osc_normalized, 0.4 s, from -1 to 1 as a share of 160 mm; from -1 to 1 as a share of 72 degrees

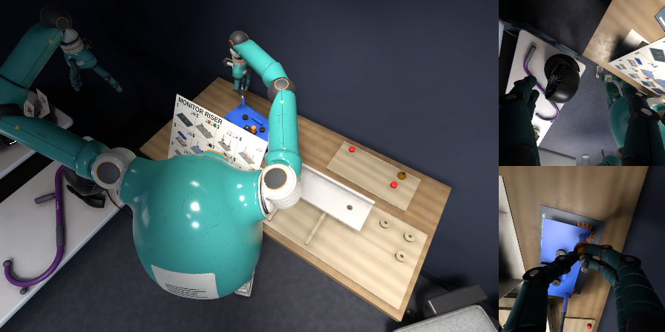R 603 -33 999, 0 0 -100, 94 -33 0, 10, tips 0 -14 144, 12 15 146, -12 13 146. L 332 410 1217, -1 -1 -100, 0 -100 1, 126, tips 0 75 145, 12 -74 147, -12 -74 147. Base. Camera -335 -225 1876, 53 10 -84, 14 -99 -3

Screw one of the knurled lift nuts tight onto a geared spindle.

[0.004, 0.003, -0.010, 0.001, 0.005, -0.621, 1.00, 0.000, -0.043, 0.022, 0.000, 0.025, 0.010, 0.000, 0.038, 0.016, 0.000, 0.000, 0.000, 0.000, 0.000, 0.000, -1.00, 0.000, 0.000, 0.000, 0.000, 0.000, 0.000, 0.000, 0.000, 0.000, 0.000, 0.000, 0.000]
